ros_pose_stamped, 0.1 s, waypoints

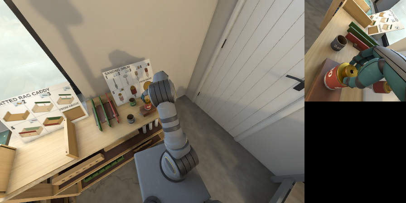R 500 11 142, 0 0 -100, 13 99 0, 30, tips 13 17 105, 21 59 106, 5 59 105. Base. Camera 13 134 726, 61 -20 -77, -32 -95 0
pose: {position: {x: 0.4999, y: 0.0111, z: 0.1415}, orientation: {x: 0.063, y: 0.998, z: 0.000, w: 0.002}}
gripper: {position: 0.0295}
thumb: {thumb_x: 0.0134, thumb_y: 0.0171, thumb_z: 0.1049}
index: {index_x: 0.0213, index_y: 0.0593, index_z: 0.1058}
middle: {middle_x: 0.0052, middle_y: 0.0590, middle_z: 0.1053}
base: {forward: 0.0000, left: 0.0000, turn_left: 0.000}

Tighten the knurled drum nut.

pose: {position: {x: 0.5001, y: 0.0109, z: 0.1424}, orientation: {x: 0.063, y: 0.998, z: 0.000, w: 0.002}}
gripper: {position: 0.0461}
thumb: {thumb_x: 0.0134, thumb_y: 0.0084, thumb_z: 0.1039}
index: {index_x: 0.0203, index_y: 0.0680, index_z: 0.1053}
middle: {middle_x: 0.0052, middle_y: 0.0686, middle_z: 0.1053}
base: {forward: 0.0004, left: -0.0006, turn_left: 0.000}
